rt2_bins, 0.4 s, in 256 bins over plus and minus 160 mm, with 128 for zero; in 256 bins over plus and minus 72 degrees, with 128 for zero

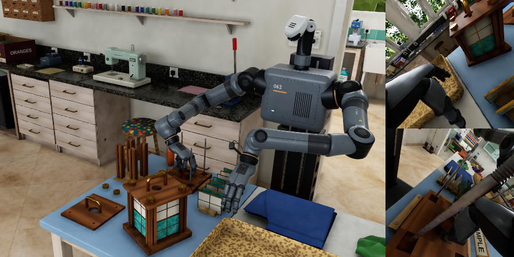R 419 -341 45, 1 4 -100, 9 100 4, 45, tips 17 15 123, 26 77 125, 6 76 125, -14 42 56. L 606 -20 117, 0 0 -100, -100 0 0, 96, tips 17 13 122, 29 -106 123, 6 -107 125, -18 -107 121. Base. Camera 1637 427 824, -79 -48 -37, -53 85 3

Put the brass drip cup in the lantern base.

0 129 128 126 128 128 128 174 128 124 129 129 130 128 128 131 129 128 128 128 128 128 128 128 128 128 0 128 128 128 128 128 128 128 128 128 128 128 128 128 128 128
